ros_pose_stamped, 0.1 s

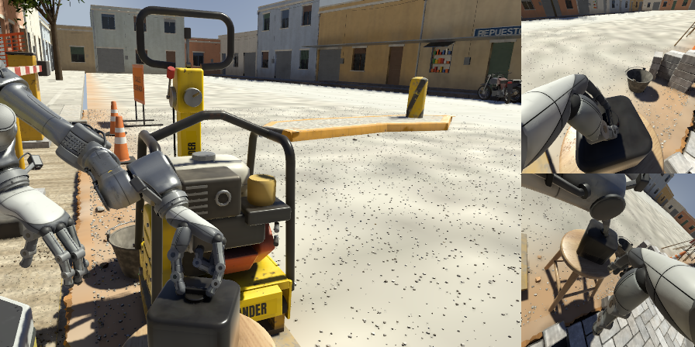R 654 -65 686, 0 0 -100, 100 0 0, 104, tips 9 -10 133, 25 112 135, 7 113 135, -11 113 131. L 894 9 664, 16 -51 -85, -95 -31 0, 21, tips 14 -25 134, 17 -76 135, 7 -48 68, -11 -47 60. Camera 1203 -503 1032, -34 90 -26, 93 36 3
right_pose: {position: {x: 0.6540, y: -0.0649, z: 0.6865}, orientation: {x: -0.707, y: -0.707, z: 0.001, w: 0.001}}
right_gripper: {position: 0.1037}
right_thumb: {thumb_x: 0.0088, thumb_y: -0.0099, thumb_z: 0.1331}
right_index: {index_x: 0.0249, index_y: 0.1122, index_z: 0.1349}
right_middle: {middle_x: 0.0065, middle_y: 0.1127, middle_z: 0.1353}
right_ring: {ring_x: -0.0114, ring_y: 0.1131, ring_z: 0.1313}
left_pose: {position: {x: 0.8944, y: 0.0094, z: 0.6636}, orientation: {x: 0.778, y: -0.564, z: 0.224, w: 0.163}}
left_gripper: {position: 0.0212}
left_thumb: {thumb_x: 0.0144, thumb_y: -0.0249, thumb_z: 0.1340}
left_index: {index_x: 0.0168, index_y: -0.0763, index_z: 0.1353}
left_middle: {middle_x: 0.0070, middle_y: -0.0483, middle_z: 0.0679}
left_ring: {ring_x: -0.0109, ring_y: -0.0471, ring_z: 0.0602}

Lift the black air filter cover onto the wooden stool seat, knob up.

right_pose: {position: {x: 0.6542, y: -0.0650, z: 0.6865}, orientation: {x: -0.707, y: -0.707, z: 0.001, w: 0.000}}
left_pose: {position: {x: 0.8943, y: 0.0099, z: 0.6628}, orientation: {x: 0.778, y: -0.564, z: 0.224, w: 0.163}}
left_gripper: {position: 0.0232}
left_thumb: {thumb_x: 0.0144, thumb_y: -0.0242, thumb_z: 0.1339}
left_index: {index_x: 0.0167, index_y: -0.0774, index_z: 0.1352}
left_middle: {middle_x: 0.0070, middle_y: -0.0481, middle_z: 0.0678}
left_ring: {ring_x: -0.0109, ring_y: -0.0472, ring_z: 0.0602}
